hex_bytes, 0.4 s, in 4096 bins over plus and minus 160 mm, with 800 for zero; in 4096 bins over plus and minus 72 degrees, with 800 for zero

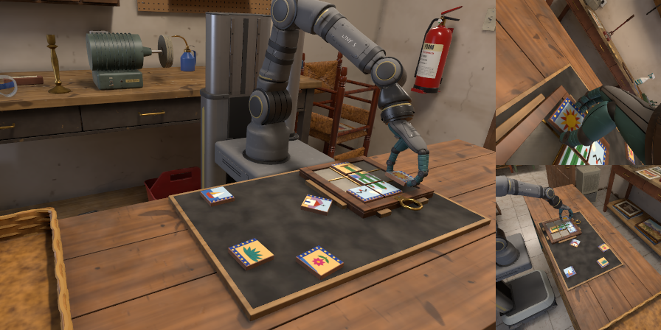R 345 317 692, -13 99 -1, 48 5 -88, 48, tips 12 8 105, 18 68 105, 3 68 105. Base. Camera 372, 2 41 91, 100 -5 0

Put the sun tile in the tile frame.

81282A85A7F8803801987800800800800800800800800800800800800
